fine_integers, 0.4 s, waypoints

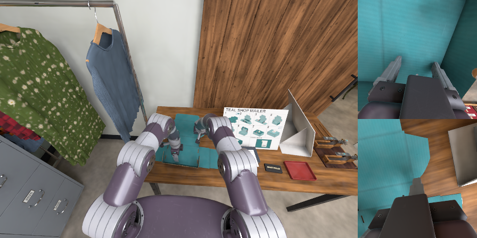R 633 -114 67, 35 -11 -93, -9 -99 8, 0. L 485 48 16, -1 -10 -99, -100 8 0, 82. Base. Camera 20 5 905, 67 5 -74, 7 -100 0
63285,-11377,6675,29901,-1070,5540,0,48457,4759,1597,20794,-22536,1059,8163,0,0,0

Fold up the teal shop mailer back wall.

60381,-10968,8612,29924,-1055,5435,46,48370,4785,654,20779,-22552,1182,7931,-2,4,6
